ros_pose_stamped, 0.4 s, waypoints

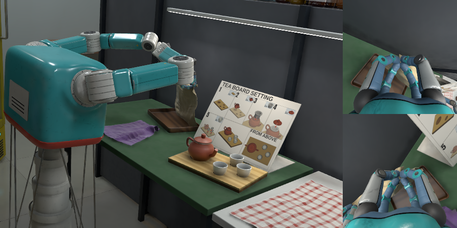R 639 -76 213, 72 -21 -66, -64 18 -75, 6, tips 0 -9 120, 8 0 120, 0 10 120, -8 0 119. L 701 109 229, 71 -20 -67, 65 -18 74, 4, tips 0 10 121, 8 0 120, 0 -7 120, -8 0 119. Base. Camera -584 -1384 628, 62 73 -30, 78 -62 9
right_pose: {position: {x: 0.6394, y: -0.0760, z: 0.2127}, orientation: {x: -0.548, y: 0.729, z: -0.328, w: 0.246}}
right_gripper: {position: 0.0055}
right_thumb: {thumb_x: 0.0000, thumb_y: -0.0087, thumb_z: 0.1204}
right_index: {index_x: 0.0080, index_y: 0.0000, index_z: 0.1198}
right_middle: {middle_x: 0.0000, middle_y: 0.0102, middle_z: 0.1201}
right_ring: {ring_x: -0.0080, ring_y: 0.0000, ring_z: 0.1190}
left_pose: {position: {x: 0.7012, y: 0.1087, z: 0.2293}, orientation: {x: 0.728, y: 0.552, z: 0.244, w: 0.325}}
left_gripper: {position: 0.0035}
left_thumb: {thumb_x: 0.0000, thumb_y: 0.0101, thumb_z: 0.1211}
left_index: {index_x: 0.0080, index_y: 0.0000, index_z: 0.1199}
left_middle: {middle_x: 0.0000, middle_y: -0.0069, middle_z: 0.1198}
left_ring: {ring_x: -0.0082, ring_y: 0.0000, ring_z: 0.1190}
base: {forward: 0.0000, left: 0.0000, turn_left: 0.000}

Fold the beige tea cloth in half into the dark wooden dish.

right_pose: {position: {x: 0.6086, y: -0.0623, z: 0.1767}, orientation: {x: -0.561, y: 0.746, z: -0.287, w: 0.214}}
right_gripper: {position: 0.0003}
right_thumb: {thumb_x: 0.0000, thumb_y: 0.0007, thumb_z: 0.1144}
right_index: {index_x: -0.0077, index_y: 0.0000, index_z: 0.1104}
right_middle: {middle_x: 0.0000, middle_y: -0.0057, middle_z: 0.1101}
right_ring: {ring_x: 0.0046, ring_y: 0.0000, ring_z: 0.1109}
left_pose: {position: {x: 0.6717, y: 0.1227, z: 0.1929}, orientation: {x: 0.745, y: 0.566, z: 0.210, w: 0.285}}
left_gripper: {position: 0.0000}
left_thumb: {thumb_x: 0.0000, thumb_y: -0.0019, thumb_z: 0.1140}
left_index: {index_x: -0.0071, index_y: 0.0000, index_z: 0.1105}
left_middle: {middle_x: 0.0000, middle_y: 0.0071, middle_z: 0.1102}
left_ring: {ring_x: 0.0042, ring_y: 0.0000, ring_z: 0.1111}
base: {forward: 0.0000, left: 0.0001, turn_left: -0.002}
